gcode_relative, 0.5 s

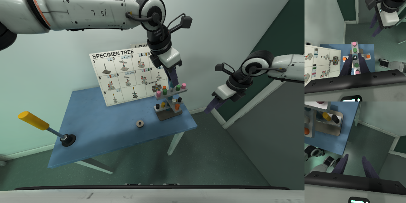R 450 -302 892, 8 4 -100, 44 -90 0, 56. L 505 -93 1025, 18 -38 -91, -91 -41 -1, 23. Base. Head 0 50. Camera 147 0 1308, 65 0 -76, 0 -100 0

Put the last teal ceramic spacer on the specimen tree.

T2 G91 G1 X-0.3 Y0.1 Z-32.3 A0.0 B0.0 C0.0 S14.6
